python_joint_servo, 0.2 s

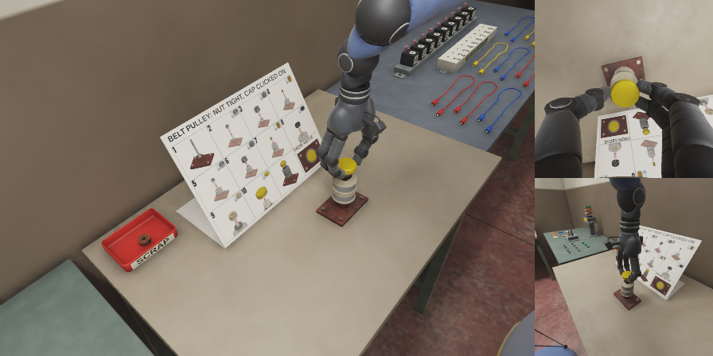R joints 137 45 -122 128 -73 26 98, 591 -246 146, 1 0 -100, 35 94 0, 38, tips 0 -31 175, 15 29 177, -15 29 177. Torso joints 540. Base. Camera 276 385 743, 49 -55 -67, -78 -62 -7
arm.servo_j([2.399, 0.788, -2.137, 2.239, -1.274, 0.461, 1.717])
arm.gripper.move(0.038)
arm.move_thumb(0.000, -0.031, 0.175)
arm.move_index(0.015, 0.029, 0.177)
arm.move_middle(-0.015, 0.029, 0.177)
torso.move(0.540)
base.move(0.000, 0.000, 0.000)

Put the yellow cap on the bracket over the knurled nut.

arm.servo_j([2.399, 0.784, -2.136, 2.238, -1.275, 0.462, 1.717])
arm.gripper.move(0.039)
arm.move_thumb(0.000, -0.033, 0.175)
arm.move_index(0.015, 0.030, 0.177)
arm.move_middle(-0.015, 0.030, 0.177)
